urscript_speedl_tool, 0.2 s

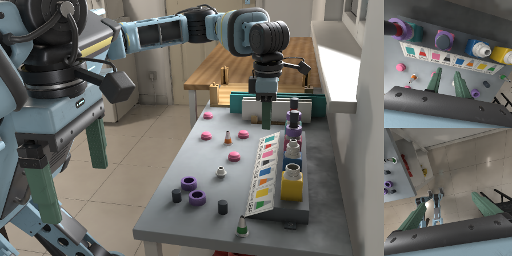R -155 244 398, 0 100 0, -23 0 -97, 110. L 167 379 869, 0 100 -1, -24 -1 -97, 30. Base. Camera 515, -2 41 91, 100 5 0

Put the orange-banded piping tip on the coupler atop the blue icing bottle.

speedl(in_tool([0.000, 0.000, 0.000, 0.00, 0.00, 0.00]), a=5) # right
rq_move(0) # right
speedl(in_tool([-0.142, -0.158, 0.084, 0.00, 0.00, 0.00]), a=5) # left
rq_move(178) # left
set_base([0.000, 0.000, 0.00])
